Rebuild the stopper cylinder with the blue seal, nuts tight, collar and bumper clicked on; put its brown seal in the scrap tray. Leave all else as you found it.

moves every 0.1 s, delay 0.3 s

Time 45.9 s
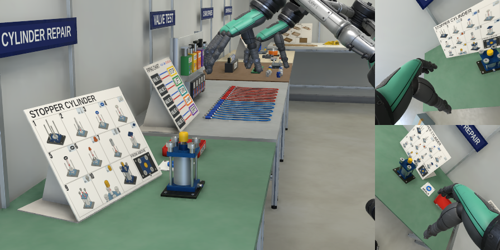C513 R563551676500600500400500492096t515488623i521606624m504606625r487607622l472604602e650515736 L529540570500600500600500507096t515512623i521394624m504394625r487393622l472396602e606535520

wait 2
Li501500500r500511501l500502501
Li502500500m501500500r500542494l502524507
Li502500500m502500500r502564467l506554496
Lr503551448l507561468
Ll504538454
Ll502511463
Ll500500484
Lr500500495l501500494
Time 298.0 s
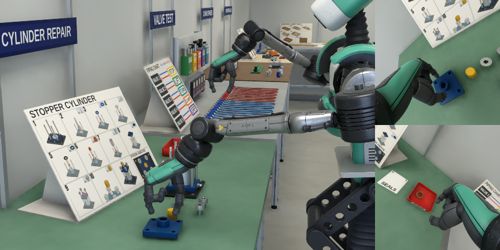C513 R530575716500600500402500520022t515522624i515573626m507544574r490540566l479539559e620564752 L489620549500600500598500480026t515481625i515425626m507456574r490460566l478461559e583553501

L500502500
hold
hold
Lt500494500i500507500
Lt500488500i500512500
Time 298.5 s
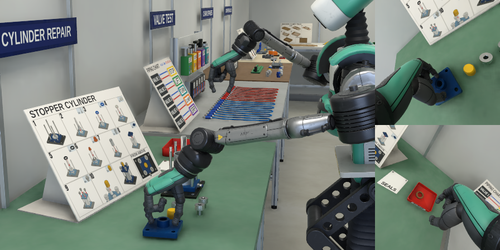C513 R530575716500600500402500520022t515522624i515573626m507544574r490540566l479539559e620564752 L489625549500600500598500480026t515481625i515425626m507456574r490460566l478461559e582553502

Lt500496499i500505499
Lt500490498i501510497m500500498r500500498l501500499
Lt501486496i502515495m500500497r500500497l501500497
Lt501483495i502516495
Lt501484496m500500497r500500497
Li502515496m500500497r500500497l500500498
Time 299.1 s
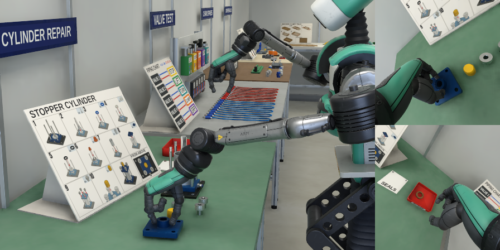C513 R530576716500600500402500520022t515522624i515573626m507544574r490540566l479539559e620564752 L489625549500600500598500480014t515474624i515433625m507456573r490460565l479461559e582553502

L500496501m500500497l501500498
L500490501m500500497r500500497l501499498
L500480500m500500497l500499498
L501472500
L501463504m500500497r500499498l500500498
L502457511
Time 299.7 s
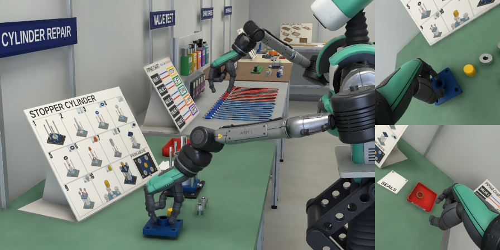C513 R530576716500600500402500520022t515522624i515573626m507544574r490540566l479539559e620564752 L489623549500600500598500480013t515473624i515434625m507456568r490460560l479460554e582553502

L504458523
L505464534500501500500m500499498r499499499l500499499
L506469541
L506471543500501500500
Re499500500 L507471543r500499499l500499499e476487511
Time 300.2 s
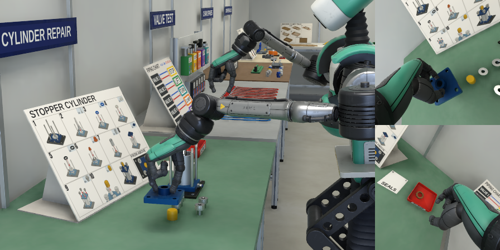C513 R530575716500600500402500520022t515522624i515573626m507544574r490540566l479539559e620564752 L489607552500600500598500480013t515473624i515434625m507456564r490459558l479460552e584552501

L507471542500501500500
L507472542500501500500
L508477545
L507483548500501500500
L507492550e469482526
